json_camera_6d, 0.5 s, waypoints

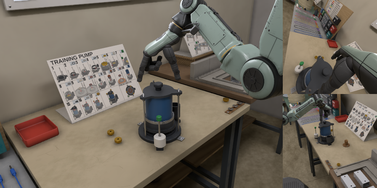R 61 -61 832, 7 91 41, -100 5 5, 82, tips 19 -13 147, 20 125 148, 8 52 93, -13 48 79. Base. Camera 516, -6 -91 -40
{"arm": {"position": [0.061, -0.061, 0.832], "rotation": [-0.030, 0.416, -0.909, -0.997, 0.048, 0.054], "gripper": 0.082, "thumb": [0.019, -0.013, 0.147], "index": [0.020, 0.125, 0.148], "middle": [0.008, 0.052, 0.093], "ring": [-0.013, 0.048, 0.079]}, "base": [0.000, 0.000, 0.000]}

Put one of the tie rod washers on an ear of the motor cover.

{"arm": {"position": [0.081, -0.065, 0.841], "rotation": [-0.038, 0.422, -0.906, -0.997, 0.039, 0.060], "gripper": 0.070, "thumb": [0.019, -0.003, 0.149], "index": [0.019, 0.115, 0.150], "middle": [0.007, 0.053, 0.090], "ring": [-0.013, 0.049, 0.079]}, "base": [0.000, 0.000, 0.000]}
